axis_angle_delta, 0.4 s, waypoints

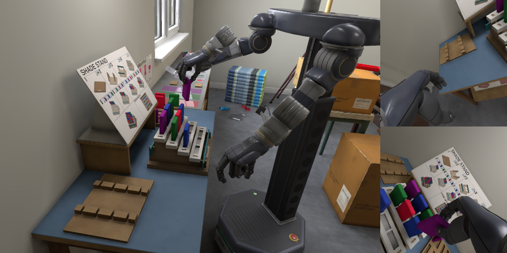R 466 -156 315, 15 -20 -97, 98 -6 17, 12, tips 15 34 124, 23 60 125, 7 61 125, -10 43 56, -22 41 51. L 503 328 182, 0 0 -100, -98 21 0, 58, tips 15 -10 124, 24 -84 126, 7 -83 126, -10 -40 66, -21 -39 60. Base. Camera 860 795 644, -35 -81 -47, -92 38 5

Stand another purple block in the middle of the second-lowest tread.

right position: -0.9 6.4 -5.0; rotation: 0.05 -0.02 -1.00 15.1; gripper: 0.0; thumb: 0.1 1.6 -0.5; index: -0.1 -0.7 -0.3; middle: -0.1 -1.0 -0.4; ring: 0.0 0.0 0.0; little: 0.0 0.0 0.0
left position: 0.0 0.1 0.0; gripper: 5.8; thumb: 0.0 0.0 0.0; index: 0.0 0.0 0.0; middle: 0.0 0.0 0.0; ring: 0.0 0.0 0.0; little: 0.1 0.0 0.0
base: 0.0 0.0 0.0
